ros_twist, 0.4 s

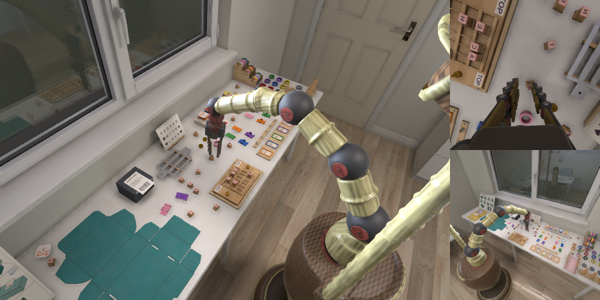R 748 62 76, -2 0 -100, 72 70 -1, 27. Base. Camera 21 688 1085, 50 -48 -72, -64 -77 7

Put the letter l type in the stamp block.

twist: {linear: {x: 0.033, y: 0.002, z: -0.034}, angular: {x: -0.01, y: 0.00, z: 0.11}}
gripper: {position: 0.027}
cmd_vel: {linear: {x: 0.000, y: 0.000}, angular: {z: 0.000}}
